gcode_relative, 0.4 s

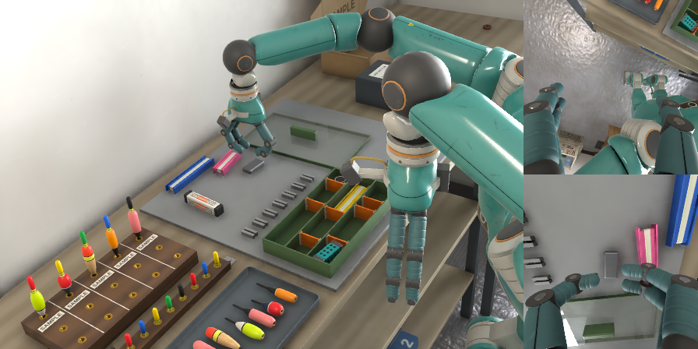R 661 -189 834, 1 -1 -100, 93 -36 1, 27, tips 0 -23 129, 12 22 131, -12 22 131. L 267 338 1058, 0 0 -100, 0 -100 0, 126, tips 0 75 145, 12 -74 147, -12 -74 147. Base. Camera 220 986 1626, 28 -78 -56, -96 -28 -9

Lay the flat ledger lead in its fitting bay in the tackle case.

T1 G91 G1 X-0.4 Y-2.3 Z-20.2 A0.0 B0.0 C-3.0 S27.8
